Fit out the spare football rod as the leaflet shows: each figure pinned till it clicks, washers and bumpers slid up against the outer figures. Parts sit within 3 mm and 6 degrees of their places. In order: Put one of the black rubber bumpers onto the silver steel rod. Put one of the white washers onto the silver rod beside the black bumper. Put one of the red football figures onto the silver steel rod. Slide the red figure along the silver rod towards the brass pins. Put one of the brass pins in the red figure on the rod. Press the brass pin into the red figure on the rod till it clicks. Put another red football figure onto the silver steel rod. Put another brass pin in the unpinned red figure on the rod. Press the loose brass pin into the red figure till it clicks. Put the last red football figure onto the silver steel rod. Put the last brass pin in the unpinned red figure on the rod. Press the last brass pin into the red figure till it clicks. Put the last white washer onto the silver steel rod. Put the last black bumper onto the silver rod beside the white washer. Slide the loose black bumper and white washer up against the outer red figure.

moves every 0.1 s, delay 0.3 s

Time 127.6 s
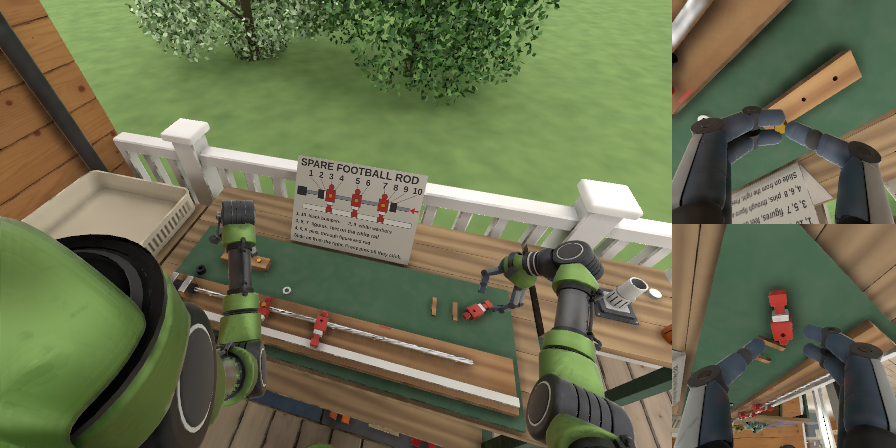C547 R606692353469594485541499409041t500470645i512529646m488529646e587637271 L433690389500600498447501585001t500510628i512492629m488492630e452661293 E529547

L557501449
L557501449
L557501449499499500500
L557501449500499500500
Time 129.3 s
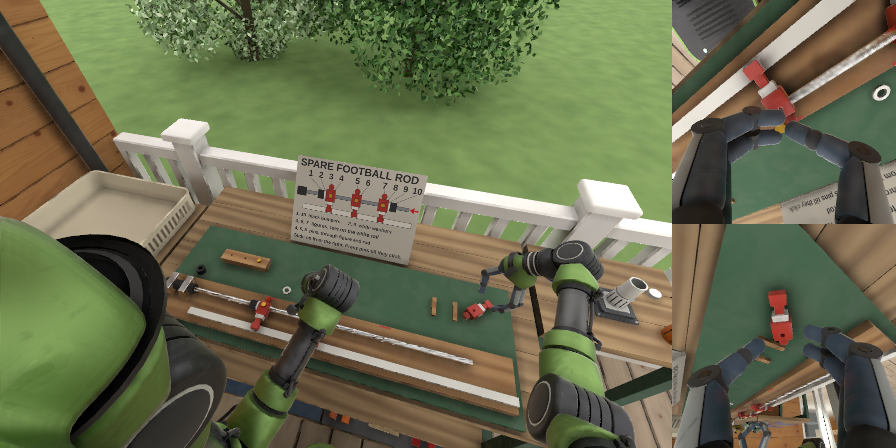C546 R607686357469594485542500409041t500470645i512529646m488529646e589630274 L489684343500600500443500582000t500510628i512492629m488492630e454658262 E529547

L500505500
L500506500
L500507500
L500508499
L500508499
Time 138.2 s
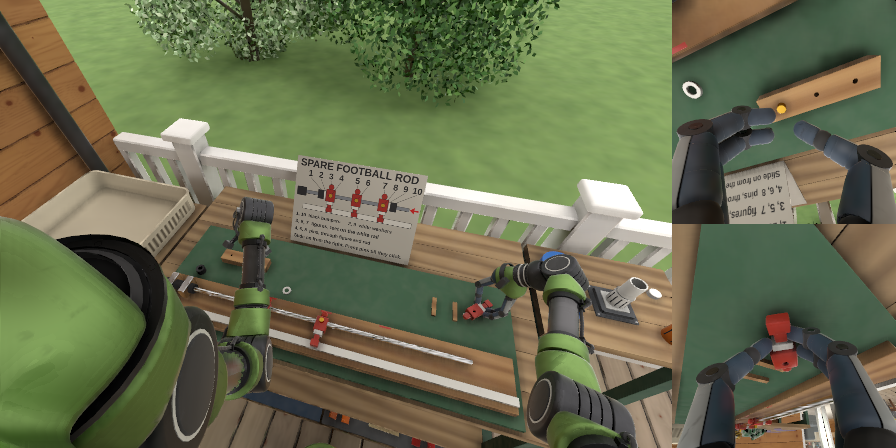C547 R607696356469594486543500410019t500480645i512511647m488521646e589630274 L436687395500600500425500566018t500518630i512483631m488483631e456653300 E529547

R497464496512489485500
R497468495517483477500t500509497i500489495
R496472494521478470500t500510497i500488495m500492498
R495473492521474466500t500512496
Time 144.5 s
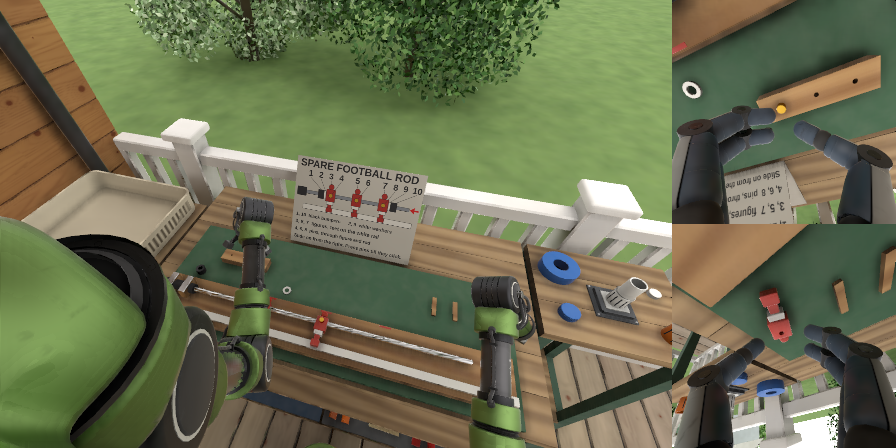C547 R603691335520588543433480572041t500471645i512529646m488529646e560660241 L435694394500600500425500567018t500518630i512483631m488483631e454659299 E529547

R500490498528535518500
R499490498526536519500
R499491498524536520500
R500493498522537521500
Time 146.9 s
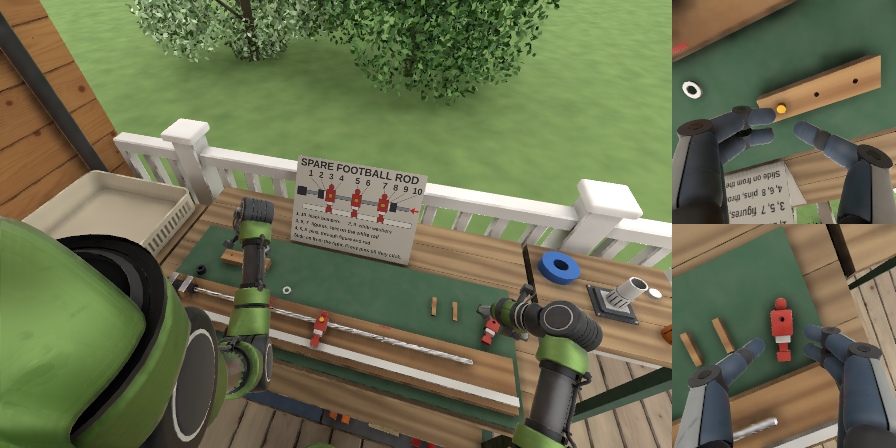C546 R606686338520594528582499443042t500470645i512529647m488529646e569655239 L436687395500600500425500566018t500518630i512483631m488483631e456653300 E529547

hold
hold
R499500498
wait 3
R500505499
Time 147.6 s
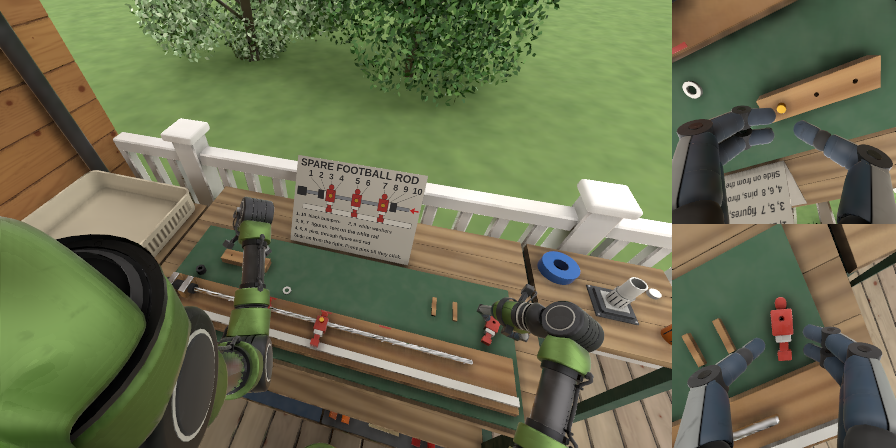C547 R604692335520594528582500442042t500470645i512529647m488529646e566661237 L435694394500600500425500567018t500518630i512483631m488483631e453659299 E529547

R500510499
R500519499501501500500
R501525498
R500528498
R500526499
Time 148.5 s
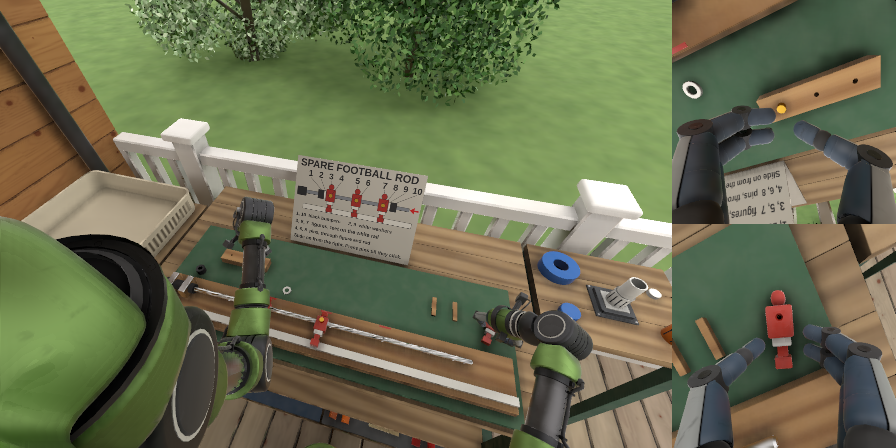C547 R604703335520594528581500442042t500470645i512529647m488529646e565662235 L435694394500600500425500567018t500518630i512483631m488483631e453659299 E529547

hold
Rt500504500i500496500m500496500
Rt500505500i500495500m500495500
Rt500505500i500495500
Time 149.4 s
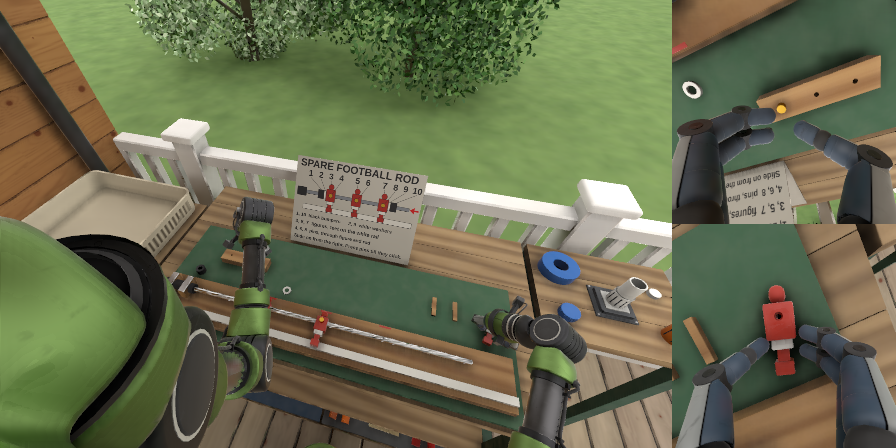C547 R605705335520594528581500442030t500476645i512523647m488523646e565662234 L435694394500600500425500567018t500518630i512483631m488483631e453659299 E529547

hold
Rm500495500
Rm500495500
Rm500495500
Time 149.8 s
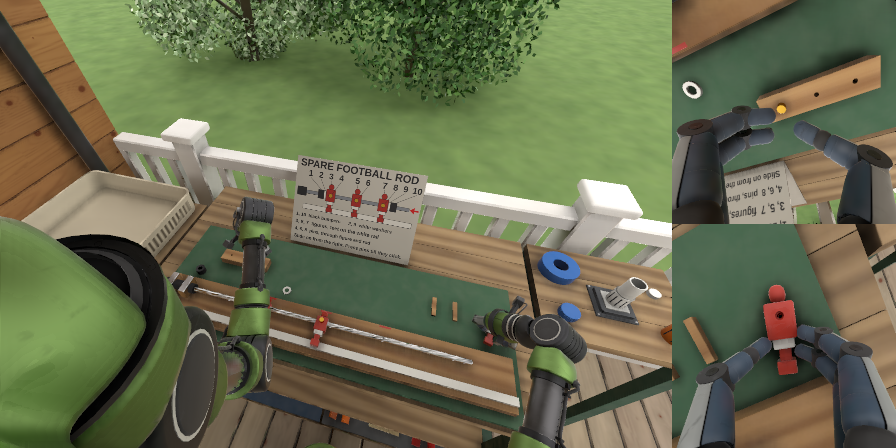C547 R605705335520594528581500442026t500477646i512522647m488518646e565662234 L435694394500600500425500567018t500518630i512483631m488483631e454659299 E529547

Ri500501501m500495500
Rm500495500
Rt500503499i500499500m500499499
Rt500507498i500496499m500497498
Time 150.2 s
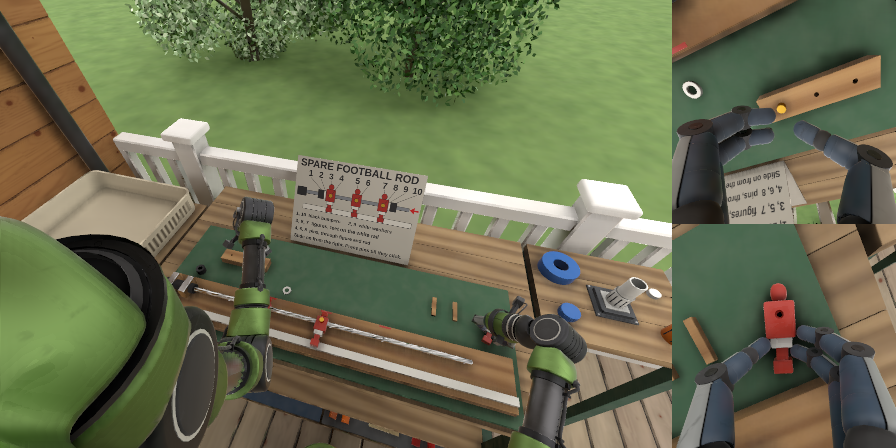C547 R605705335520594528581500442024t500476646i512522646m488513647e565662234 L435694394500600500425500567018t500518630i512483631m488483631e453659299 E529547

hold
Ri500496499m500496498
Rt500506499i500495499m500494498
R500499499t500508497i500494498m500492497
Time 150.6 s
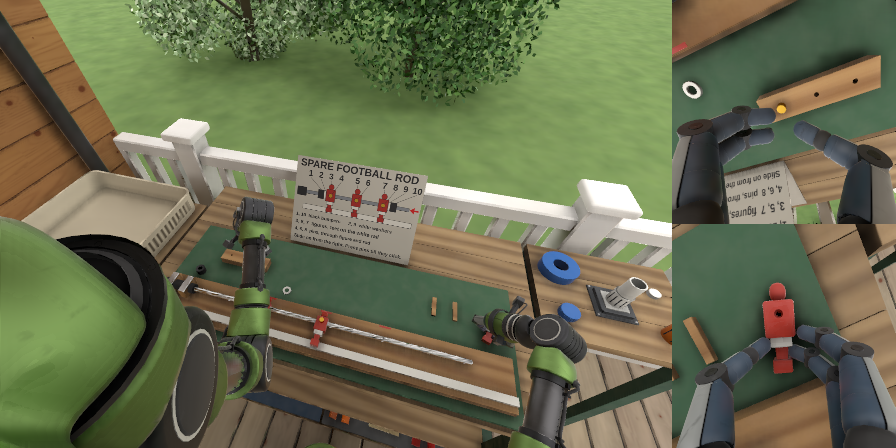C547 R605705335520594528581500442021t500479645i512521646m488512646e565662234 L435694394500600500425500567018t500518630i512483631m488483631e453659299 E529547

R500498499
R500493499i500494498
R500486499t500508498
R499477498
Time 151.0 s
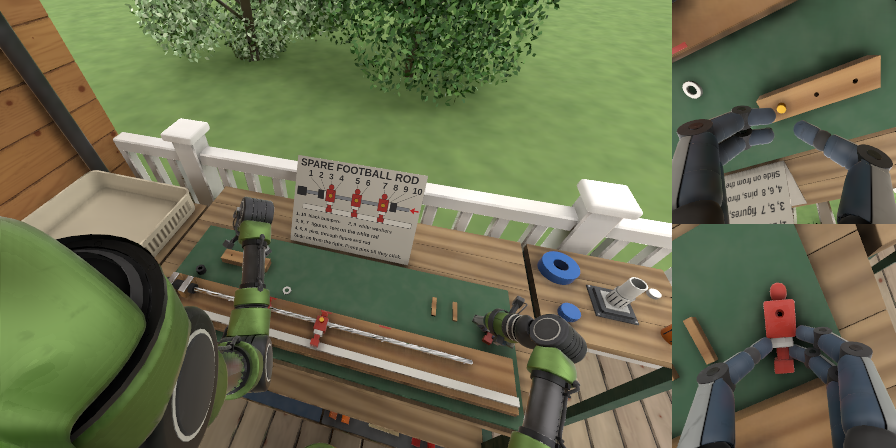C547 R605705335520594528581500442019t500480645i512521646m488511646e565662234 L435694394500600500425500567018t500518630i512483631m488483631e453659299 E529547

R499469496500499500500
R496468487500497500500
R492471474499493500500
R487480459498489499500
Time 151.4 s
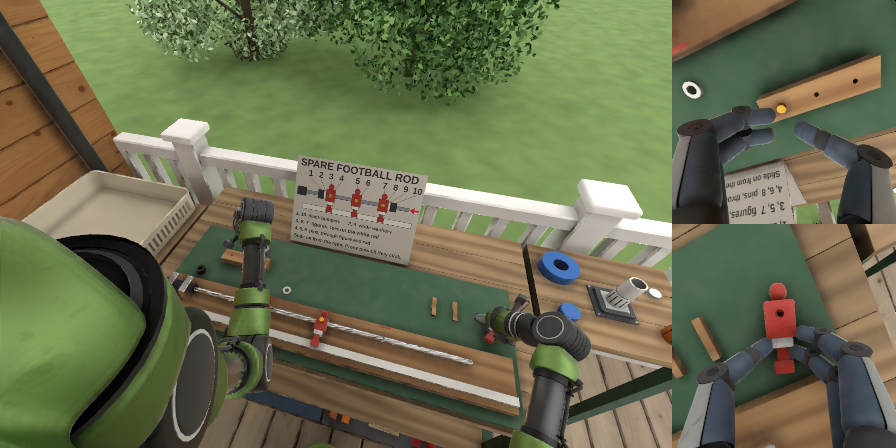C546 R606693337520594528582500443019t500480645i512521646m488511646e568655237 L436687395500600500425500566018t500518630i512483631m488483631e456653300 E529547

R483489446498485499500t500509497i500493498m500491497
R482500440498482499500t500510497i500492498m500490497
R482511439498481499500t500511496i500491497m500489496
R482519447499482500500
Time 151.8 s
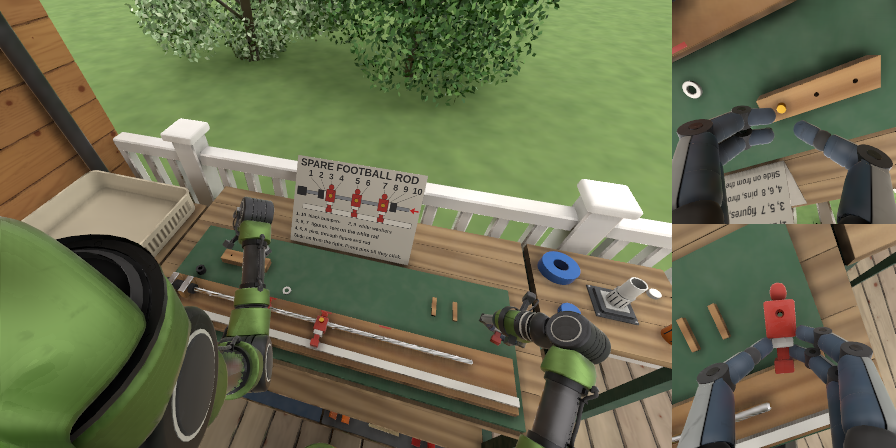C547 R602691326518594529586499449019t500480645i512521646m488511646e562663229 L435694394500600500425500567018t500518630i512483631m488483631e453659299 E529547

R482524459499485500500
R481522474499490500500
R482517488t500509497i500493498m500490496
R484511497t500507498i500494498m500492497
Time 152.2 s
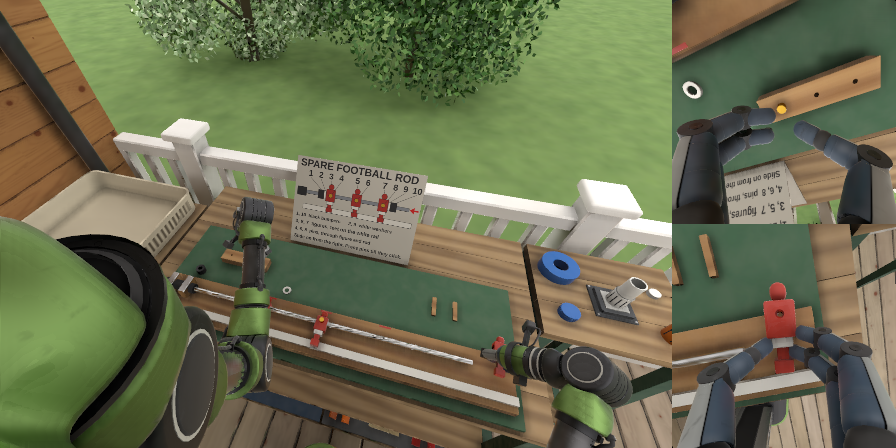C547 R596694307513594531595498467019t500480645i512520646m488511647e555665217 L435694394500600500425500567018t500518630i512483631m488483631e453659299 E529547

R487506500
R491503501500499501500
hold
hold
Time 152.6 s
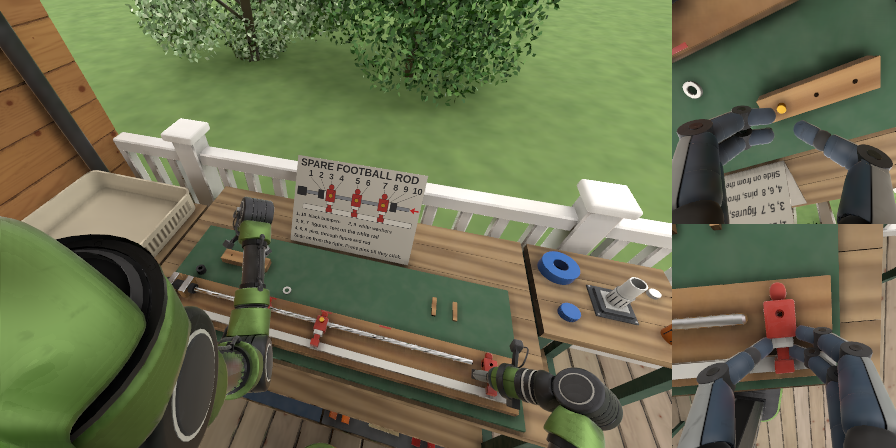C547 R590699303511594531596497474019t500480645i512520646m488511647e552665212 L435694395500600500425500567018t500518630i512483631m488483631e454659299 E529547

hold
hold
hold
R498500500500501499500
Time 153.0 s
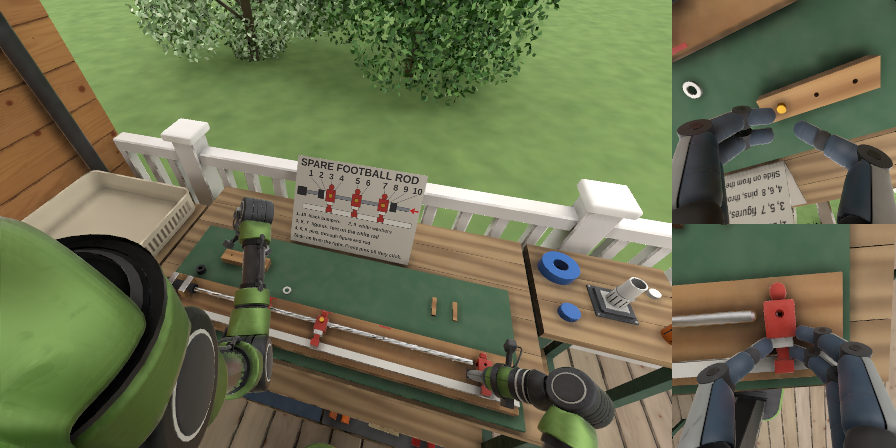C547 R588699304510595531597498474019t500480645i512520646m488511647e552665212 L435694394500600500425500567018t500518630i512483631m488483631e454659299 E529547

R496500500
R494500501
R494501501
R494501501
R493501501
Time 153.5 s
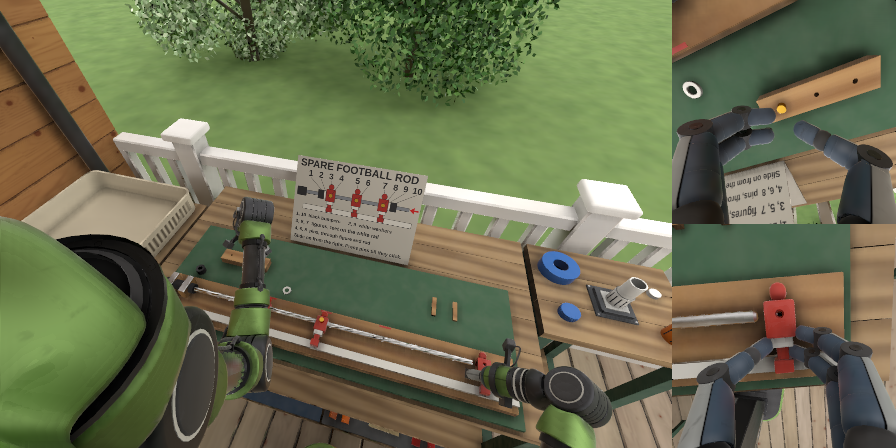C546 R589693307511595531597497475019t500480645i512520646m488511647e555659214 L436687396500600500425500566018t500518630i512483631m488483631e456653301 E529547

R493500501501501500500
R493500501
R493501501
R493501501500500500500
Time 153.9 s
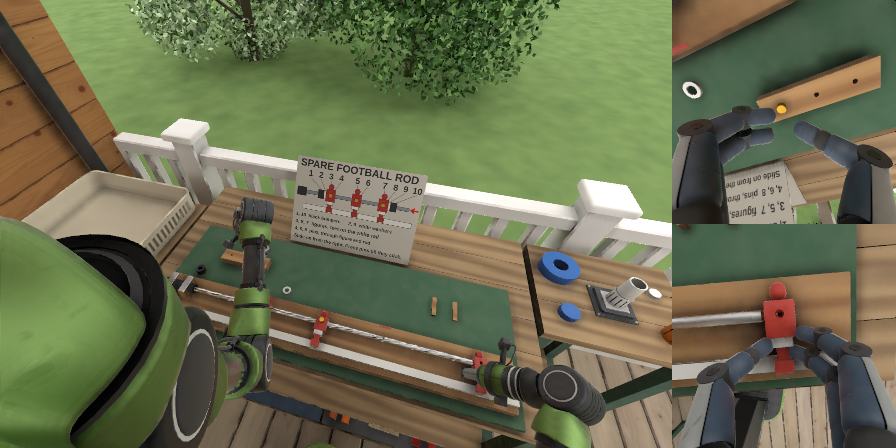C547 R585699305512594531596497473019t500480645i512520646m488511647e551665211 L435694394500600500425500567018t500518630i512483631m488483631e454659299 E529547

R493501501
hold
R497501500
hold
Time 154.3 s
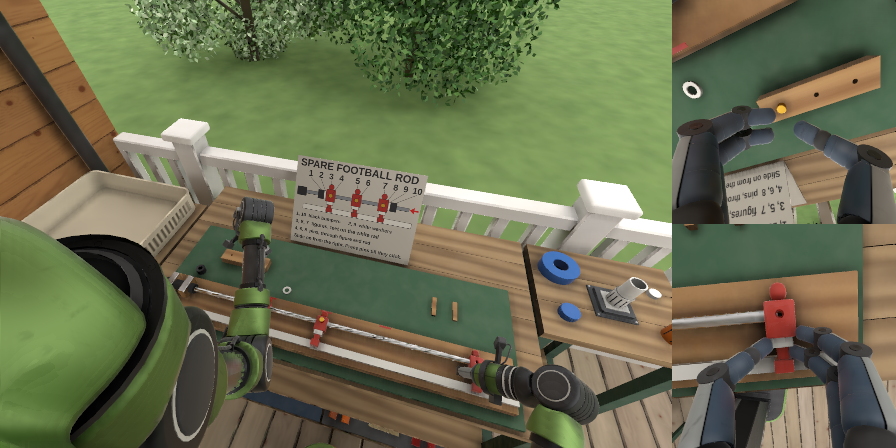C547 R583699305512594531596497473019t500480645i512520646m488511647e551665210 L435694394500600500425500567018t500518630i512483631m488483631e454659299 E529547

R499500499
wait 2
R498501500
R495501501
R490501502
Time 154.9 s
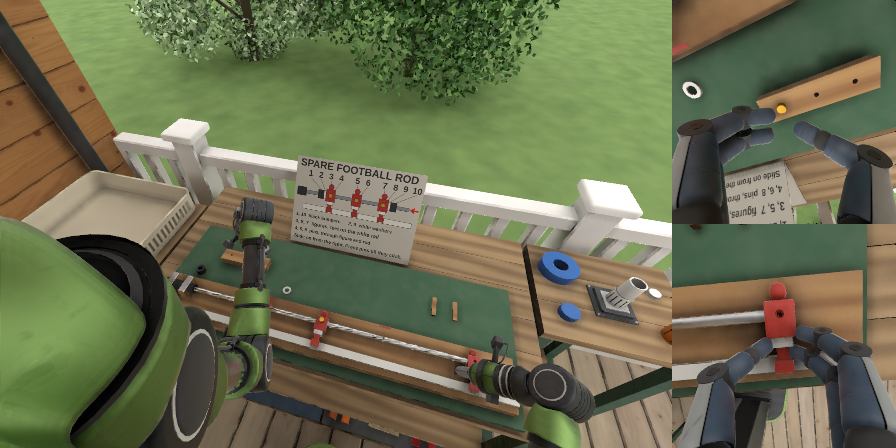C547 R582699305512594531596497473019t500480645i512520646m488511647e551665210 L435694394500600500425500567018t500518630i512483631m488483631e454659299 E529547

R486500503
R482500504
R478500505t500505499i500496499m500493498
R472501507t500502499i500498499m500498499
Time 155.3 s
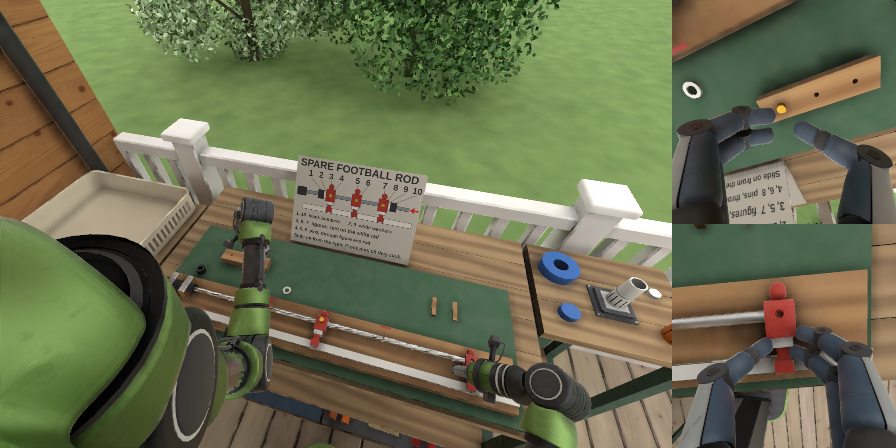C547 R580699306512594531596497473019t500480645i512520646m488511647e551665210 L435694394500600500425500567018t500518630i512483631m488483631e453659299 E529547

R467501509501500501500t500499500i500501500m500501500
R460501511t500498500i500502500m500503500
R454501513502500502500t500497500i500504500m500504500
R447502515t500496500i500504500m500504500
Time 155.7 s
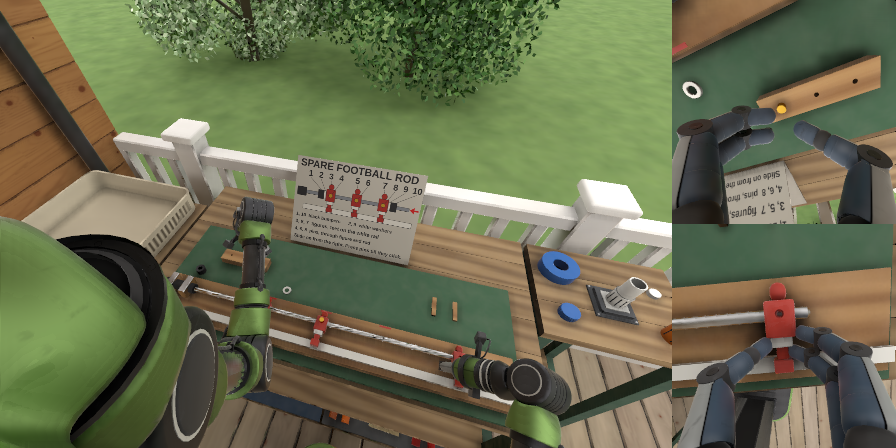C547 R571699309512594531596497473021t500478645i512521646m488512647e550665208 L435694394500600500425500567018t500518630i512483631m488483631e454659299 E529547

R444502516502500502500t500496500i500505500m500513500
R442501517t500498500m500514499
R442501516m500513499
R447501514m500505500
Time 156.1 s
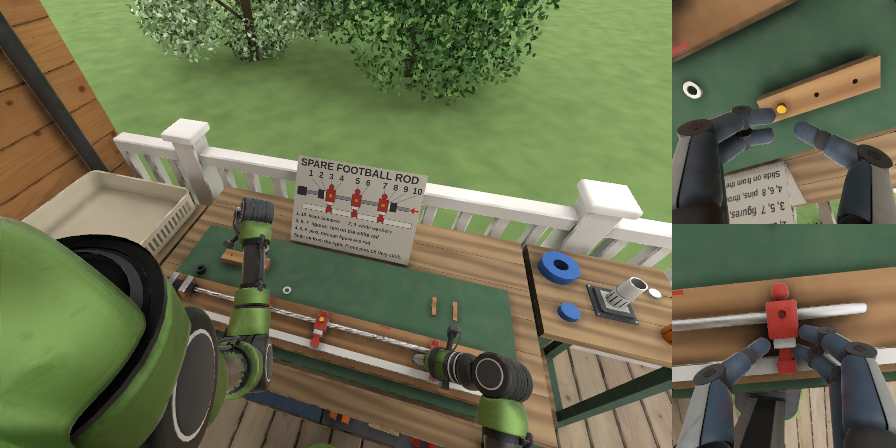C547 R555700314511594532596498472030t500475645i512526646m488518647e551665208 L435694394500600500425500567018t500518630i512483631m488483631e454659299 E529547

R454501511m500499500
R464500509i500499500
R472500507m500497500
R479500505
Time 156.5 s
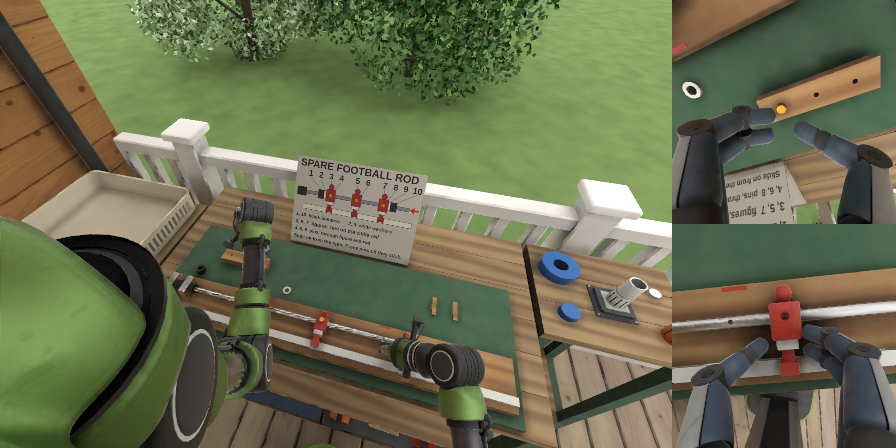C547 R537700319510594533596499472037t500474645i512528646m488528646e553665211 L435694394500600500425500567018t500518630i512483631m488483631e454659299 E529547

R485501503
R490501502
R494501501
hold
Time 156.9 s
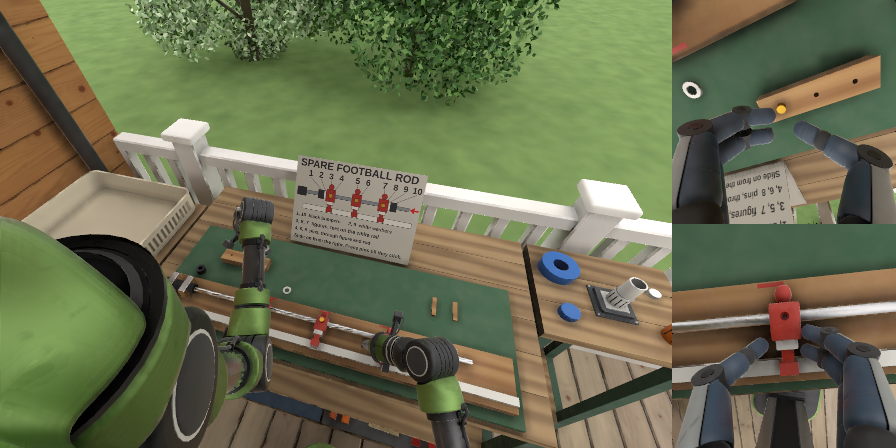C547 R529700321510594533596499473035t500474645i512527646m488525646e552665214 L435694394500600500425500567018t500518630i512483631m488483631e454659299 E529547

hold
R499500499
hold
hold
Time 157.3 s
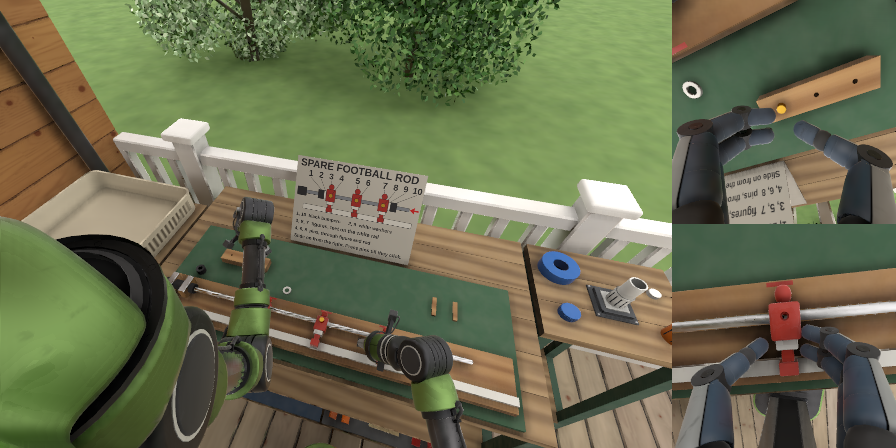C547 R527700321510594533596500473035t500474645i512527646m488525646e552665215 L435694394500600500425500567018t500518630i512483631m488483631e454659299 E529547

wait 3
R499501499
R498501500
hold
Rt500496500i500503500m500504500
hold
hold
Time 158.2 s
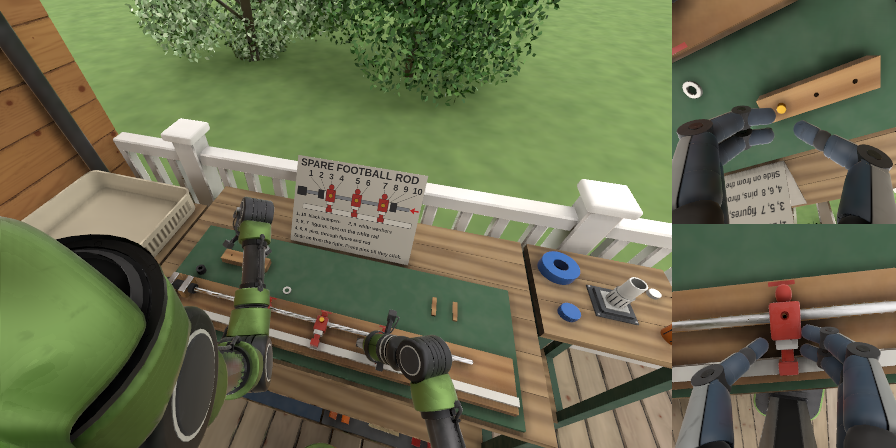C547 R527700322510594533596500473035t500474645i512527646m488525646e552665215 L435694394500600500425500567018t500518630i512483631m488483631e454659299 E529547

Ri500500501
R501500498i500499500 L500501499
R501497497i500499500 L500502499500502500500
R501493496 L500504499500505500500
R501485493 L500507500500510500500
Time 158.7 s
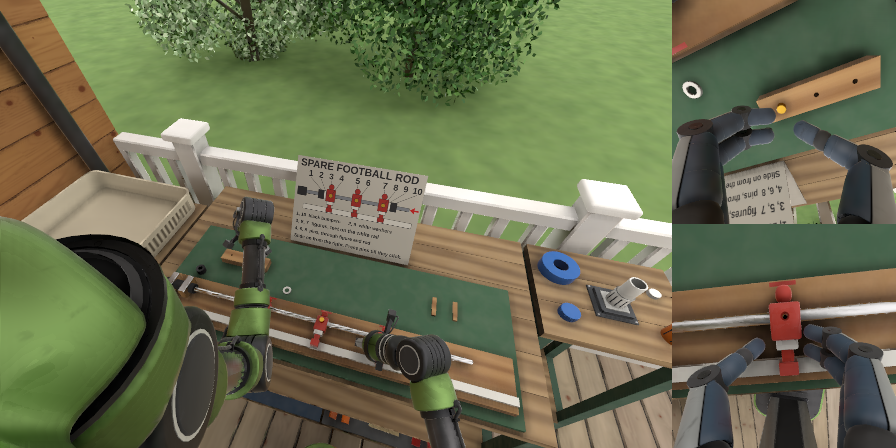C547 R527700322510594533596500473042t500470645i512529647m488529646e552665215 L435694394500600500425500567018t500518630i512483631m488483631e454659299 E529547

R502477490 L501510500501514500500
R508470486501501500500 L501512500501517500500
R517466483502502500500 L501514499501517500500
R533469480503504499500 L500516500500513500500
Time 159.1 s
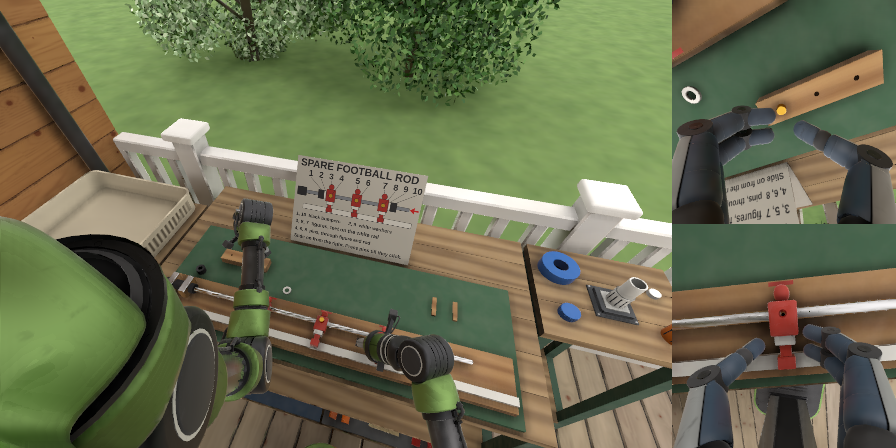C547 R527695320510594533596500473042t500470645i512529647m488529646e552665214 L435696395500600500432500573018t500518630i512483631m488483631e453659298 E529547

R547475480504506499500 L500518499500509500500
R559481481506508499500 L500517499
R565485482507510498500 L500515499
R569487481508511497500 L500511499
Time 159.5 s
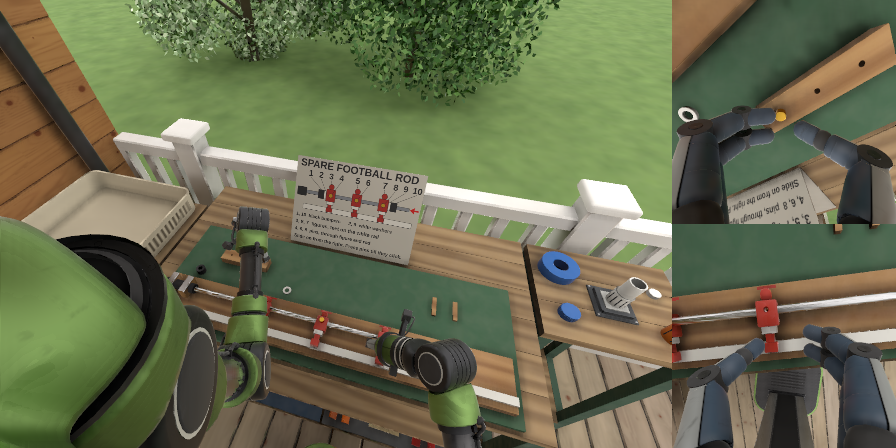C547 R536685314511593536595500469042t500470645i512529647m488529646e553665209 L436701395500600500445500583018t500518630i512483631m488483631e453660296 E529547

R570489481508511497500 L500507499t500496500i500504500m500504500
R570489482508511496500 Lt500495500i500505500m500505500
R570489482508511496500 Lt500495500i500505500m500505500
R571489482508512495500 Lt500495500i500505500m500505500
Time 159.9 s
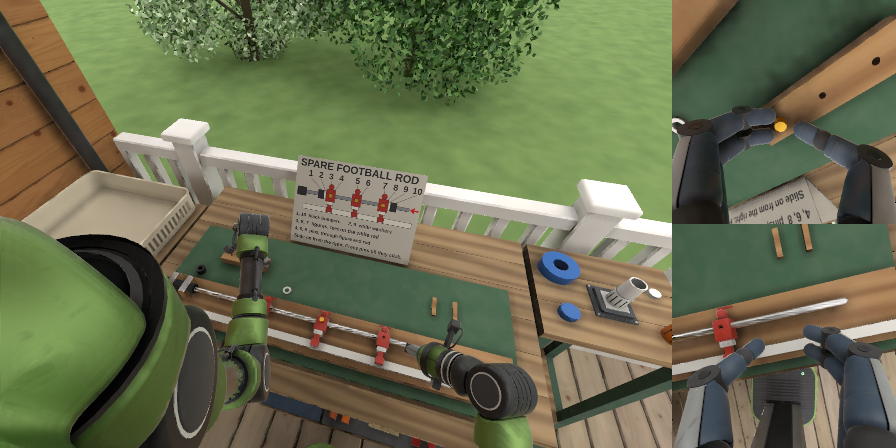C547 R558680308517589542591502459042t500470645i512529647m488529646e550664200 L436705395500600500446500584017t500518629i512484631m488484631e453661295 E529547

R571489482508512494500 L500502499t500495500i500505500m500505500
R571489482507512493500 Lt500495500i500505500m500505500
R570489482507512493500 Lt500498501i500505500m500501500
R571489483507512493500 Lt500499499i500501499m500501499
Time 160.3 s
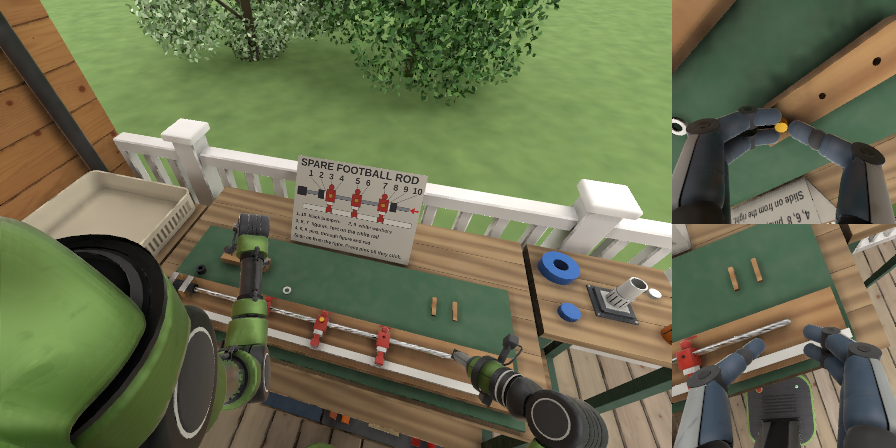C547 R582675303526584547585503448042t500470645i512529647m488529646e544664198 L436705395500600500446500584005t500512629i512490631m488490631e453661295 E529547

R570490483507512492500 Lt500497498i500502498m500503498
R569490484507512492500 Lt500495496i500502497m500505497
R564490484506512492500 Li500503498
R552492487505510493500
